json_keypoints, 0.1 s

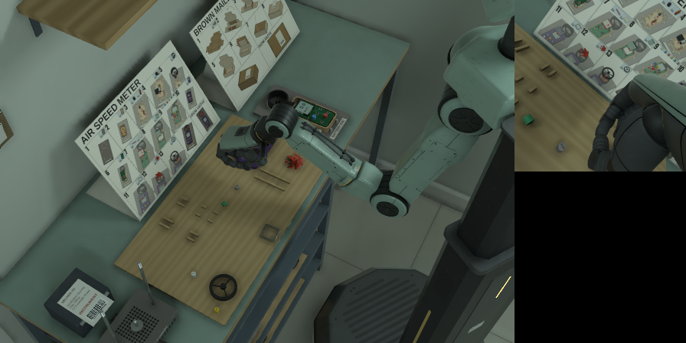R 484 346 848, 0 0 -100, 79 61 0, 0, tips 23 47 128, 26 62 130, 8 53 86, -13 48 76. Base. Camera -490 780 2288, 52 -27 -81, -47 -88 -1
{"arm": {"points": [483.9, 345.8, 968.3, 476.0, 340.2, 848.3, 491.8, 352.5, 848.3], "thumb": [22.6, 46.9, 128.0], "index": [25.6, 62.2, 130.4], "middle": [7.9, 52.5, 85.8], "ring": [-13.4, 48.3, 76.1]}, "base": [0.0, 0.0, 0.000]}

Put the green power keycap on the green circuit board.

{"arm": {"points": [483.3, 347.1, 967.5, 475.4, 341.5, 847.5, 491.2, 353.7, 847.6], "thumb": [22.7, 48.2, 127.4], "index": [25.9, 60.4, 129.3], "middle": [7.9, 52.5, 83.3], "ring": [-13.4, 48.8, 74.5]}}
